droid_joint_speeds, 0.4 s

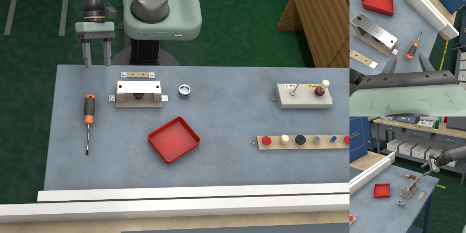R joints -7 1 -40 122 61 31 58, 508 -186 123, 73 5 -69, 48 -75 45, 62. Torso joints 352. Base. Camera 1269 -106 1067, -51 13 -85, 7 99 10

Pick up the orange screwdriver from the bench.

[-0.02, 0.36, -0.17, -0.01, 0.85, 0.02, 0.75, 0.44, 0.001, 0.000, 0.000, 0.000]
